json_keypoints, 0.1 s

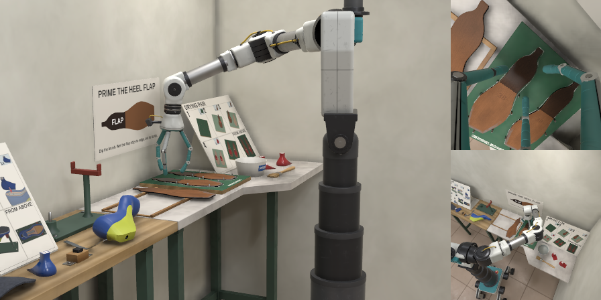R 602 -361 53, 7 -1 -100, -8 -100 1, 74, tips 0 -44 199, 37 21 199, -38 21 200. Base. Camera -24 1996 543, 18 -97 -17, -98 -18 -1
{"arm": {"points": [593.1, -359.0, 172.7, 605.9, -314.1, 52.6, 598.1, -407.4, 53.4], "thumb": [0.0, -43.7, 199.0], "index": [37.2, 21.1, 199.1], "middle": [-37.7, 21.3, 199.6]}, "base": [0.0, 0.0, 0.000]}

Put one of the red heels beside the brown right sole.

{"arm": {"points": [593.2, -358.3, 178.1, 605.6, -313.4, 58.0, 597.8, -406.7, 58.8], "thumb": [0.0, -44.3, 199.0], "index": [37.2, 20.8, 198.9], "middle": [-37.6, 21.4, 199.7]}, "base": [0.0, -0.2, 0.000]}
